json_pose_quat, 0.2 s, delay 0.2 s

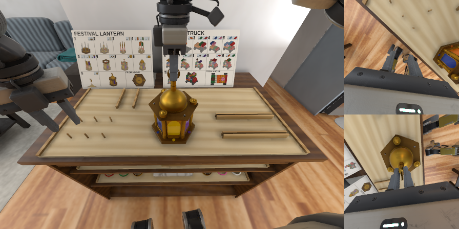R 440 -68 254, 0 0 -100, -99 15 0, 12. L 358 216 194, 0 0 -100, 37 -93 0, 36. Base. Head -9 46. Camera 120 -13 428, 69 -11 -72, -16 -99 0
{"right": {"position": [0.440, -0.068, 0.254], "rotation": [0.002, -0.653, 0.757, 0.001], "gripper": 0.012}, "left": {"position": [0.358, 0.216, 0.194], "rotation": [0.000, 0.982, 0.187, -0.001], "gripper": 0.036}, "base": [0.000, 0.000, 0.000], "head": [-0.158, 0.800]}

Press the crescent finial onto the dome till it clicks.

{"right": {"position": [0.440, -0.068, 0.250], "gripper": 0.000}}
